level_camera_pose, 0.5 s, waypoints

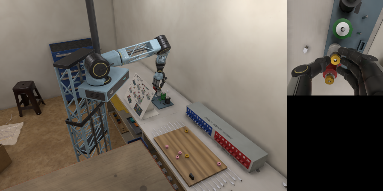R 136 1042 1819, -1 100 1, -80 0 -60, 24, tips 0 -24 176, 30 16 176, 0 23 179, -30 16 176. Base. Camera 1156, -1 53 85, 100 2 0
R534760705499600501420500440024t500500500i500500500m500500500r500500500 B500500500

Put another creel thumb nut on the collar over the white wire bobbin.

R534761704499600500404499527009t500508498m500488496
